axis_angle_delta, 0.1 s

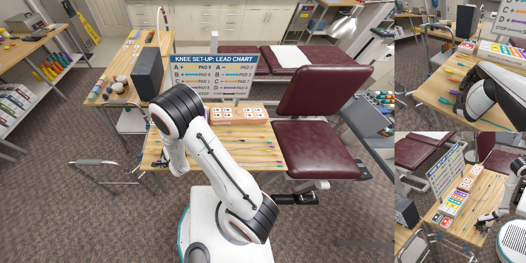R 395 389 -1, -3 46 -89, 100 8 0, 2, tips 24 49 155, 26 84 157, 9 61 105, -14 57 94, -30 55 84. Base. Head 0 54. Camera 14 158 864, 58 0 -81, 0 -100 0

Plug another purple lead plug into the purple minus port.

position: 0.0 1.5 0.0; rotation: -0.93 0.30 -0.22 0.1; gripper: 0.2; thumb: 0.0 0.0 0.0; index: 0.0 0.0 0.0; middle: 0.0 0.0 0.0; ring: 0.0 0.0 0.0; little: 0.1 0.0 0.0
base: 0.0 0.0 0.0
